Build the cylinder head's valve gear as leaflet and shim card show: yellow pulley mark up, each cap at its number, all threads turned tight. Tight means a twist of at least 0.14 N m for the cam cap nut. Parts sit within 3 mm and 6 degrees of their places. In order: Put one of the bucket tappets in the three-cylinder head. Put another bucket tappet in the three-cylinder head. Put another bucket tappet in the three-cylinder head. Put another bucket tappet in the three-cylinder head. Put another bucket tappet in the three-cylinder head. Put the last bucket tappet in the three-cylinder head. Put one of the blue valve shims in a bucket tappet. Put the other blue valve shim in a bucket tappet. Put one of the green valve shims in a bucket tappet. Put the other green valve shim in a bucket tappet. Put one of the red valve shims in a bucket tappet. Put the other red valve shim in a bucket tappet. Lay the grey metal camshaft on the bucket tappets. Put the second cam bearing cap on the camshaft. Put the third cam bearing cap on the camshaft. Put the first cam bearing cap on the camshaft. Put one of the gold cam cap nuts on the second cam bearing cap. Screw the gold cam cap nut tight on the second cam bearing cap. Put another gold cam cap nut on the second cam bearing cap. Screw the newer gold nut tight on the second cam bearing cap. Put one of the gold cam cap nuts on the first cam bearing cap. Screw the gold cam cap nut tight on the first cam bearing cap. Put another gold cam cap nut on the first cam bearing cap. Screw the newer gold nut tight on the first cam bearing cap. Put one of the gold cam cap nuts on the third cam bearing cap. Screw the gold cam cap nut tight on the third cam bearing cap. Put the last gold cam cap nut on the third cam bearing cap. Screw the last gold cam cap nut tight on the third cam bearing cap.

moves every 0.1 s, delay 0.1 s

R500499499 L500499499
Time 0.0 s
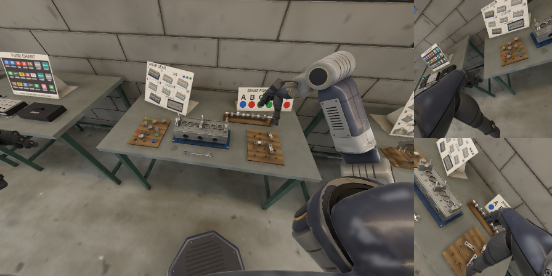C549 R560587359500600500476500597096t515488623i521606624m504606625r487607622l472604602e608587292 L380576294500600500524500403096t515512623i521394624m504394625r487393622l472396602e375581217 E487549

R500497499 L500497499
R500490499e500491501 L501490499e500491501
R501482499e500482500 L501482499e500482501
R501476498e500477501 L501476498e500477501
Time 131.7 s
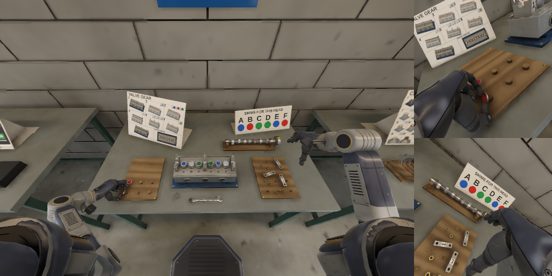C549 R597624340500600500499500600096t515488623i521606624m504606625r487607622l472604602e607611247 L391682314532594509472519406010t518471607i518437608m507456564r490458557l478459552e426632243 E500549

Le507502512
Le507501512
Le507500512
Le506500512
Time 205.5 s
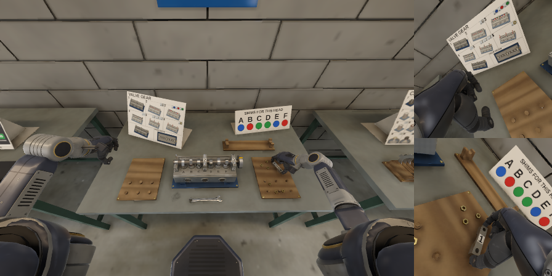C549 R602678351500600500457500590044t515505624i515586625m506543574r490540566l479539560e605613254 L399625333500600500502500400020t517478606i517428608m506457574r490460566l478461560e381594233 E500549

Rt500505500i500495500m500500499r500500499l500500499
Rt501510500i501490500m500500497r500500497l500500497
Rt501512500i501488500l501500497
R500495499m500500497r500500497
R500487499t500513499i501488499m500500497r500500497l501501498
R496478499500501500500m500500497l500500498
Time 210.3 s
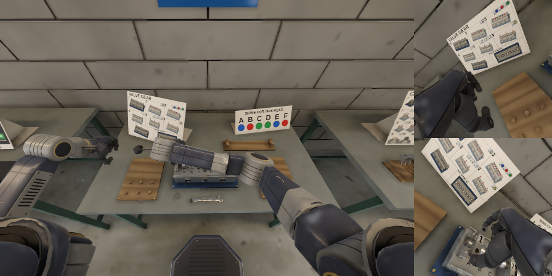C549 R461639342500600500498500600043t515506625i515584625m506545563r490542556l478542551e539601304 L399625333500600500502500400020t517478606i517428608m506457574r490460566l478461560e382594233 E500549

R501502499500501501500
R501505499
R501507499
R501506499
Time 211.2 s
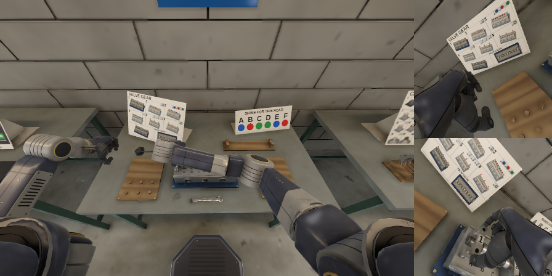C549 R461642342500600500499500600043t515506625i515584625m506545563r490542556l478542551e539602303 L399625333500600500502500400020t517478606i517428608m506457574r490460566l478461560e382594233 E500549

R501513499
R501511499
R501507499
hold
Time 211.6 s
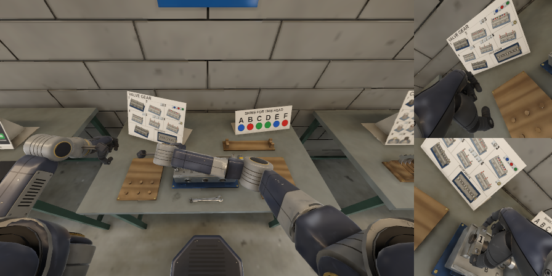C549 R461648342500600500499500600043t515506625i515584625m506545563r490542556l478542551e540604302 L399625333500600500502500400020t517478606i517428608m506457574r490460566l478461560e382594233 E500549

hold
Rt501509500i500491500r500501500
Rt500503500i500497500
Rt500499500i500501500r500499500
Rt500498500i500502500r500499500
Rt500497500i500503500
Rt500496500i500504500
Rt500494500i500508500m500499505r500500503l500499503
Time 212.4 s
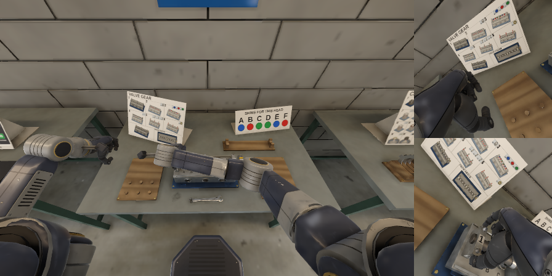C549 R461648342500600500499500600047t515504625i515587625m506545563r490542556l478542550e540604302 L399625333500600500502500400020t517478606i517428608m506457574r490460566l478461560e382594233 E500549

Rt500497500i500506500m500498507r500499504
Rm500498507r500499507l501498506
Rm500500506l500499503
R501498499m500501504r500499504
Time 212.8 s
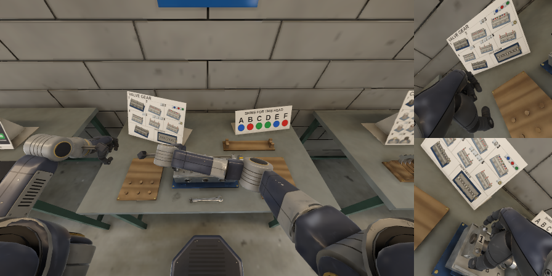C549 R461648342500600500499500600054t515499625i515594625m506543569r490541561l478540554e540604302 L399625333500600500502500400020t517478606i517428608m506457574r490460566l478461560e382594233 E500549

R501493499m500501503r500500502l500500502
R501487499r500500502
R501480499e499490506
R501475499l500500502e498488508
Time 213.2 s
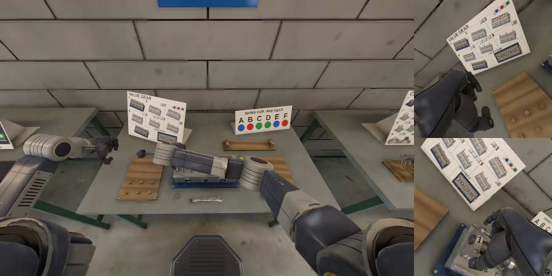C549 R461646342500600500498500600054t515499625i515594625m506543574r490540565l478540557e539603302 L399625333500600500502500400020t517478606i517428608m506457574r490460566l478461560e382594233 E500549

R501478499
R501485498l501500501
R501491499
hold
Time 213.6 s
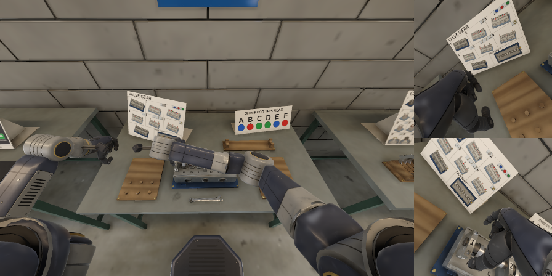C549 R461637342500600500499500600054t515499625i515594625m506543574r490540566l478540559e539600305 L399625333500600500502500400020t517478606i517428608m506457574r490460566l478461560e382594233 E500549

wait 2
Ri500501500
Rt500497500i500504500
Rt500493500i500507500
Rt500490499i500509499
Rt501492498i501507498
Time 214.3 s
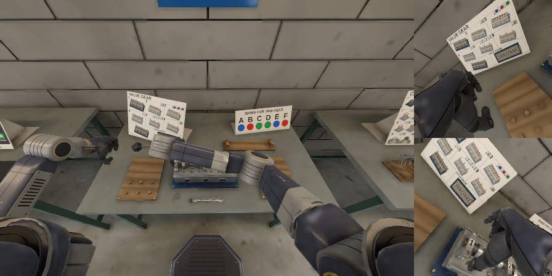C549 R461636342500600500499500600063t514494625i515601625m506543574r490540566l479540559e539599305 L399625333500600500502500400020t517478606i517428608m506457574r490460566l478461560e382594233 E500549

hold
hold
Rt500499500i500503499
hold
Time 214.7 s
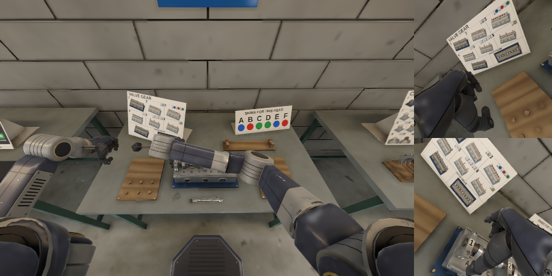C549 R461636342500600500499500600070t515488623i516602625m506543574r490540566l479540559e539599305 L399625333500600500502500400020t517478606i517428608m506457574r490460566l478461560e382594233 E500549

hold
hold
R510500497t500508501i500491501
R521500495500498500500t500512501i500488501
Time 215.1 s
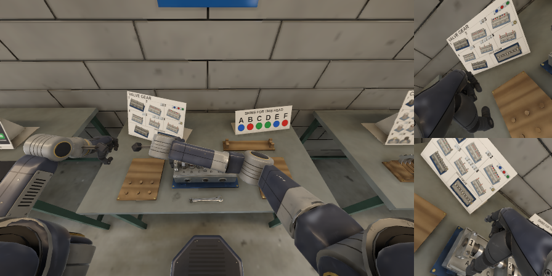C549 R461636342500600500499500600071t515488623i516604624m506543574r490540566l479540559e539599305 L399625333500600500502500400020t517478606i517428608m506457574r490460566l478461560e382594233 E500549

R535501493500496500500t500512501i500489500
R545501491500496500500t500510498i500495498e543514493
R550502490500495500500t500511491i499492488e548514489
R552502489500495500500t500513483i500488482e549514483
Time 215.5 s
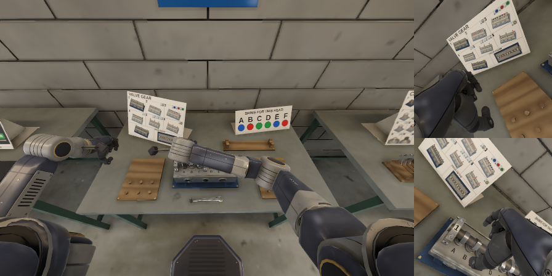C549 R477637339500600500493500600047t515504623i515589625m506543574r490540566l479540559e553605303 L399625333500600500502500400020t517478606i517428608m506457574r490460566l478461560e382594233 E500549

R552502489499495500500t501510485i501490485e549514477
R552502489499495500500t501511491i502491493e547513473
R553502490500495499500t501511497i501490499e546511468
R553502490500495499500t501511499i501489500e545508464
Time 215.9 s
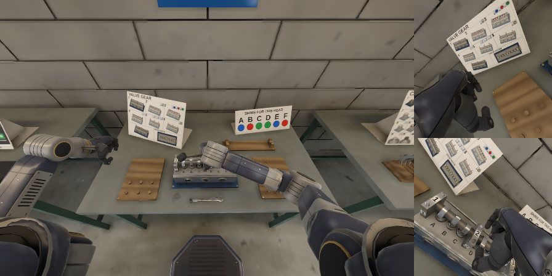C549 R500638335499600500485500599025t517519607i517574608m506543574r490540566l479540559e575611293 L399625333500600500502500400020t517478606i517428608m506457574r490460566l478461560e382594233 E500549

R553502489500495499500t501508500i501495500e543505460
R553502489499495500500t500499500i500499499e541502456
R553502490499495500500t500499498i501495497m500500498r500500498l500500499e539497453
R554503490500495500500t500500499i500498500m500500501r500500501l500499500e536493451
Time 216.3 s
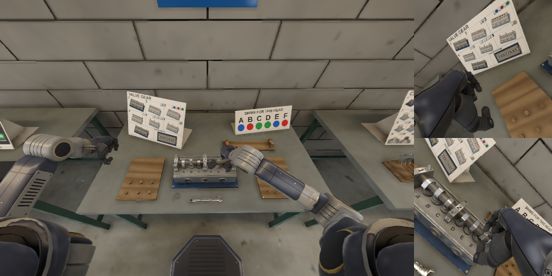C549 R522639331499600500477500597014t517526607i517567607m506543574r490540566l479540559e594614275 L399625333500600500502500400020t517478606i517428608m506457574r490460566l478461560e381594233 E500549

R553506490500495499500t500503500m500500501r500500501e533489450
R553509490500495499500t500503500i500498500m500500501r500500501e529485450
R552512490500495500500t501508497i502492496m500500497r500500497l500501498e525481450
R551515490499495500500t500501500i500501500m500501500r499500500l500501500
